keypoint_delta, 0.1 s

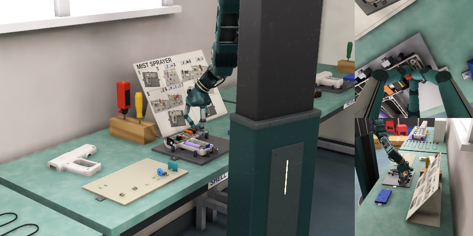R 83 619 1834, 0 100 0, 99 0 -16, 7, tips 0 -14 152, 4 2 146, -14 8 152. Base. Camera 674, 0 30 95, 100 0 0

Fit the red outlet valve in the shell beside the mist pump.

R500500500506501498493501500t500504498i499500500m505497498 B500500500
